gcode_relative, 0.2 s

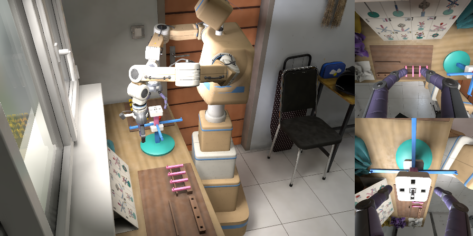R 355 54 269, -5 24 -97, -98 -20 0, 92, tips 0 -56 146, 0 53 147. L 407 419 350, 1 0 -100, 21 -98 0, 27, tips 0 22 146, 0 -22 147. Base. Camera 292 1483 1177, -3 -82 -57, -100 4 -1

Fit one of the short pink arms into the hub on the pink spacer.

T1 G91 G1 X1.1 Y-6.4 Z22.3 A0.0 B0.0 C0.0 S91.3
T2 G91 G1 X0.0 Y0.0 Z0.0 A0.0 B0.0 C0.0 S27.5
